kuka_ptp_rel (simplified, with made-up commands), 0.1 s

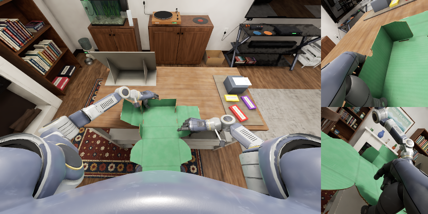R joints 94 51 -124 89 126 -63 -109, 279 -140 850, 2 54 -84, 3 84 54, 42, tips 16 7 124, 15 84 125, 6 44 74, -10 40 66, -22 40 60. L joints 46 51 -96 75 93 -39 -41, 479 54 845, -5 -27 -96, -55 81 -20, 60, tips 15 -9 124, 21 -84 125, 4 -84 125, -12 -85 122, -27 -87 110. Torso joints 635. Base. Head 0 60. Camera 70 -1 1484, 52 0 -86, 0 -100 0

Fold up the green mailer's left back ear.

R: PTP_REL {A1 -0.61, A2 0.74, A3 0.48, A4 2.21, A5 -0.27, A6 1.17, A7 2.16}
R: GRIP(39.4)
L: PTP_REL {A1 -0.02, A2 0.05, A3 0.00, A4 0.05, A5 -0.04, A6 0.00, A7 0.11}
L: GRIP(62.4)
